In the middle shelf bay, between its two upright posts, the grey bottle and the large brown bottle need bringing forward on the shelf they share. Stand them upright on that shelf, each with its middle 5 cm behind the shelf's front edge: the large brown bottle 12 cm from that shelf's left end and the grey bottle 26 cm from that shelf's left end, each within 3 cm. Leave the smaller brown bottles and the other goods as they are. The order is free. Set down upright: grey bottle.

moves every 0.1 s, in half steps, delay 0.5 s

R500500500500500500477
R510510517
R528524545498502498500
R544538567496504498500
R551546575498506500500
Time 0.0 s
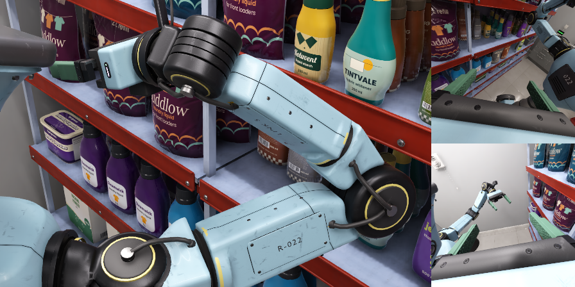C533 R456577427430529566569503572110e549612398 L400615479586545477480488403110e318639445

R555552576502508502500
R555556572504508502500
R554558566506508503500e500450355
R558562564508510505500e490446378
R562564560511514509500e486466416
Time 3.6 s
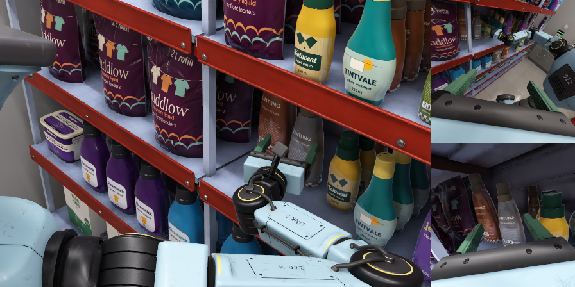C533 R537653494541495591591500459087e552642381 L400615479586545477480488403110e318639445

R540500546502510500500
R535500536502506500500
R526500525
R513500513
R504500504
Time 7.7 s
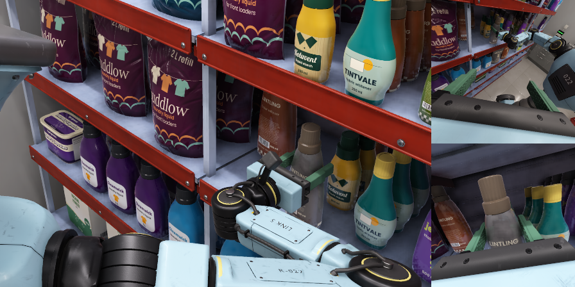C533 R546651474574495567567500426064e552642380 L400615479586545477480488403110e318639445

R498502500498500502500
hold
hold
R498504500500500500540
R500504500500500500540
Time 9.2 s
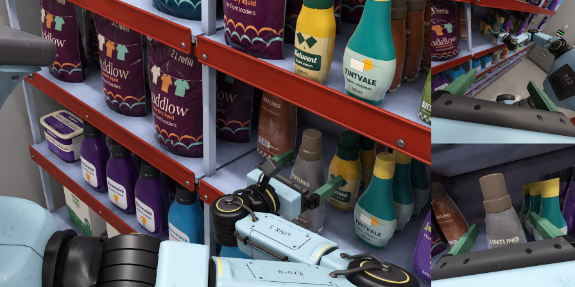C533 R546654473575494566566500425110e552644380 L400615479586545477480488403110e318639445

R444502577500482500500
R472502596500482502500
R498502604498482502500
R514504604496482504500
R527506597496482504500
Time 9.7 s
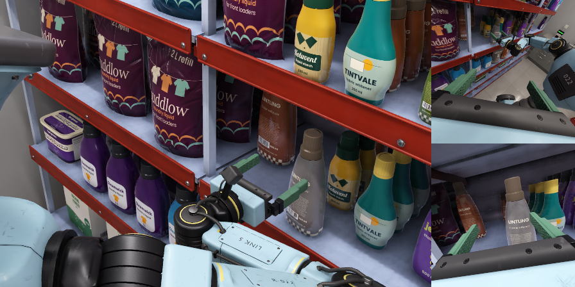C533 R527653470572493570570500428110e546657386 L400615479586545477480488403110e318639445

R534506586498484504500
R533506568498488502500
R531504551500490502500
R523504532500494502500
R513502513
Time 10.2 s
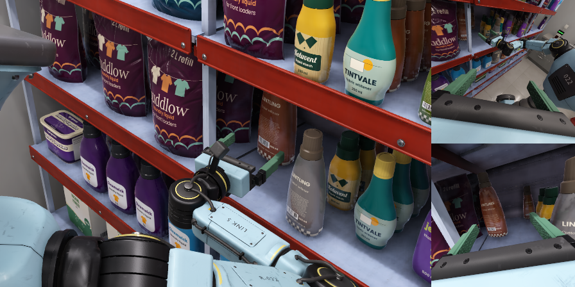C533 R519654495560495580580500440110e539664398 L400615479586545477480488403110e318639445

hold
R502500500
hold
hold
R507500529500496500500
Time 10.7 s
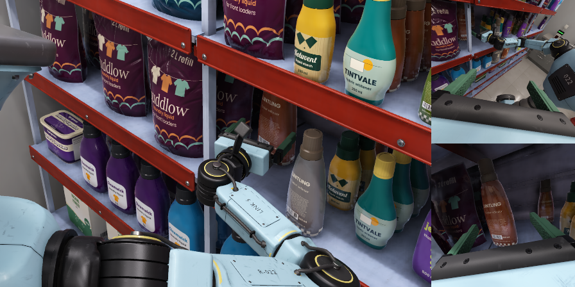C533 R526655512552496586586500448110e538662402 L400615479586545477480488403110e317639445

R512498558
R519498572498496502500
R525500573498498502500
R530498565500500500500
R529498555500502500500
R526500545
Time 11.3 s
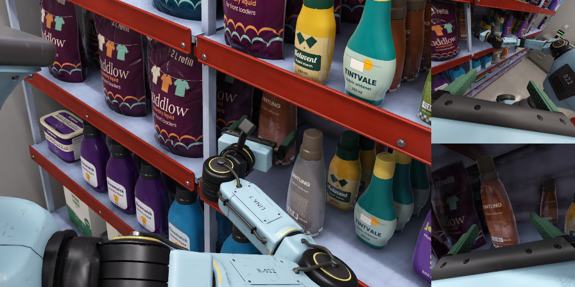C533 R528655517550497586587500450110e538662403 L400615479586545477480488403110e318639445

R519500532500502500500
R510500517
hold
hold
hold
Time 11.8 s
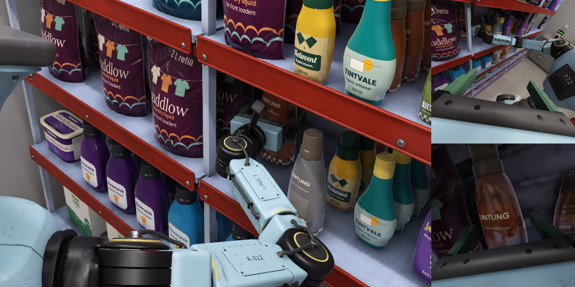C533 R534654534550498586587500450110e531661414 L400615479586545477480488403110e318639445

R500500500500500500492
hold
hold
R500500500500500500492
hold
R500500500500500500492
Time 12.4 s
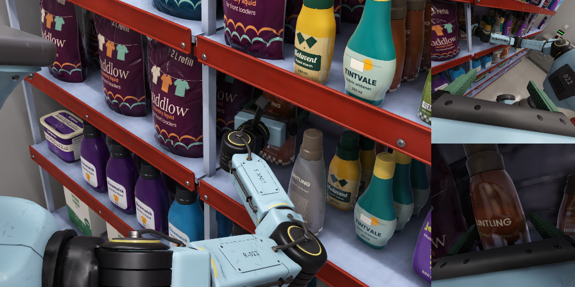C533 R536654538551497586586500449110e528661418 L400615479586545477480488403110e318639445

hold
R502500500500500500492
hold
hold
R502498498
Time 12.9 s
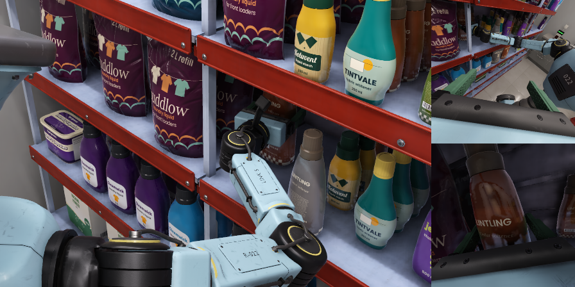C533 R536654538551497586586500449094e528661418 L400615479586545477480488403110e318639445

R500488496500500500492
R499476494
R496474496
R496480498
R498486498
hold
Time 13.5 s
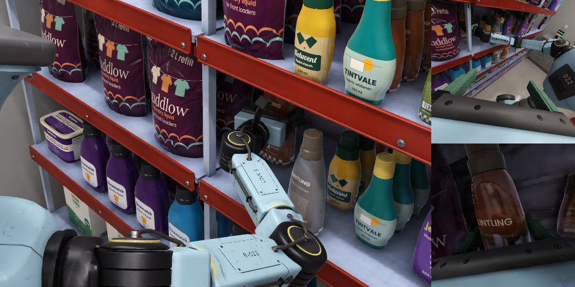C533 R536654538550497586586500450087e528661418 L400616479586545477480488403110e318639445

hold
hold
hold
R496494500
R496492498
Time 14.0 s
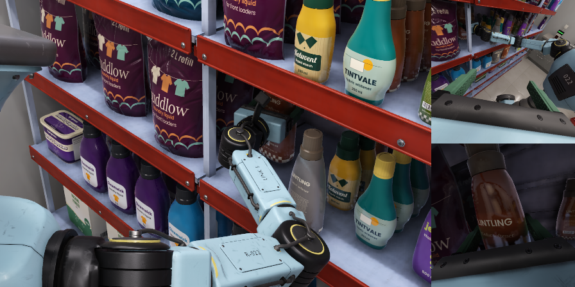C533 R536652537550498586586500449086e529660417 L400616479586545477480488403110e318639445

hold
hold
hold
R487496469502502500500
R474494437
R466494420
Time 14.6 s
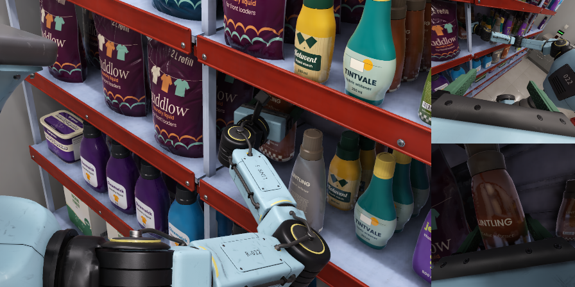C533 R536651537551498586586500449086e530660417 L400616479586545477480488403110e318639445

R468494420500502498500
R466498422500504498500
R465498424
R467498426502502498500e522494464
R469498429502502498500
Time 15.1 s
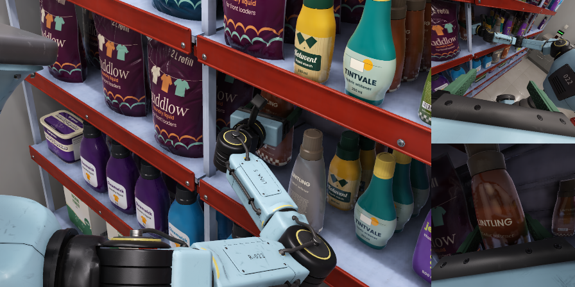C533 R533651530551498586586500449086e532660413 L400616479586545477480488403110e318639445

R475500443
R484500460
R492504479
R497510492
R498512500
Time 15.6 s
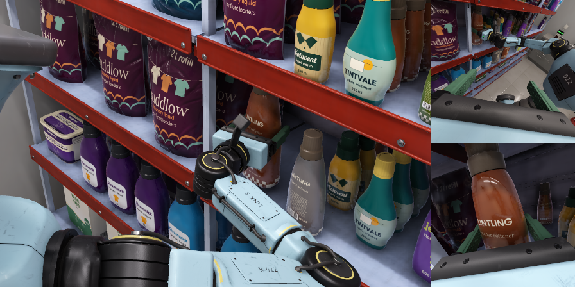C533 R524651509553498585585500447086e539660402 L400616479586545477480488403110e318639445

R500508500
hold
R500498498
hold
hold
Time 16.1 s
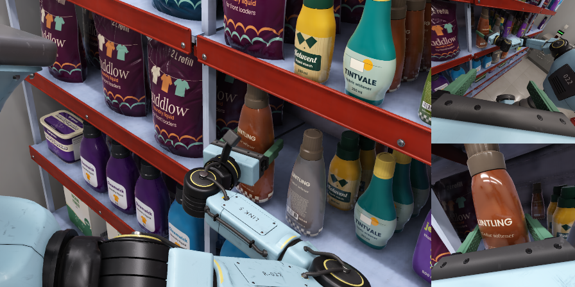C533 R521653500553497585585500447086e541660397 L400616479586545477480488403110e318639445

R498500500500502500524
hold
hold
hold
hold
hold
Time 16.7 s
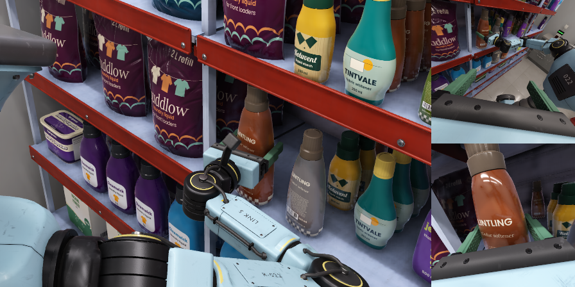C533 R521654500554497584584500446086e541661397 L400616479586545477480488403110e318639445

hold
hold
R491502485
R476500461
R464500440500500498500
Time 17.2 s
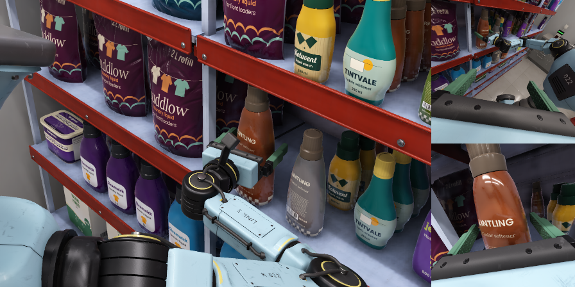C533 R521654500554497584584500446110e541661397 L400615479586545477480488403110e318639445

R457500429502500498500
R457502429502502498500
R462504434504502496500
R469504445504502496500
R476504455
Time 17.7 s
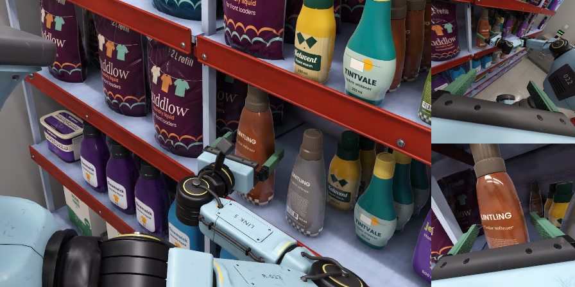C533 R517654494554497584584500446110e541661396 L400616479586545477480488403110e318639445

R483502472502502498500
R493500489
R498502498
hold
R500500500
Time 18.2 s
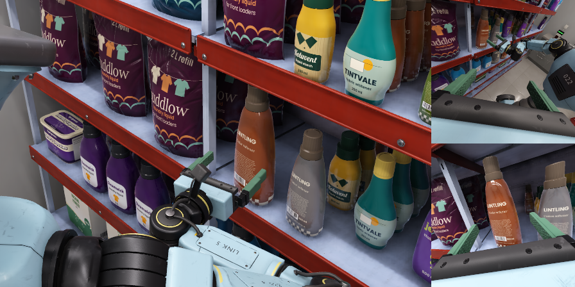C533 R508655477555494583584500445110e541664391 L400615479586545477480488403110e318639445

hold
hold
R502502502
hold
hold
hold
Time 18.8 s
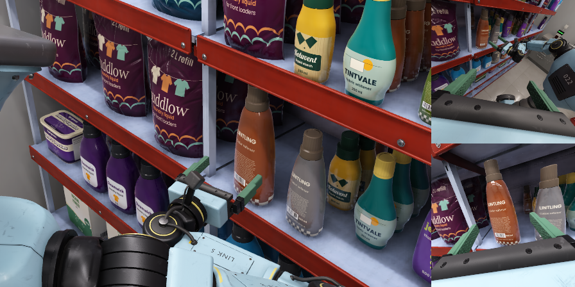C533 R506655474556493583583500444110e541666391 L400615479586545477480488403110e318639445

hold
hold
hold
hold
hold
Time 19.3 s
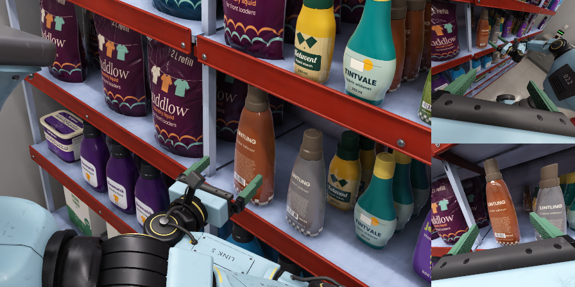C533 R507655474555493583583500444110e541666391 L400615479586545477480488403110e318639445

hold
hold
hold
hold
hold
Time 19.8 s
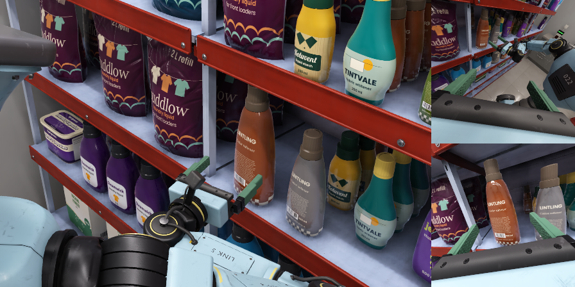C533 R507655474555493583583500444110e541666391 L400615479586545477480488403110e318639445

done
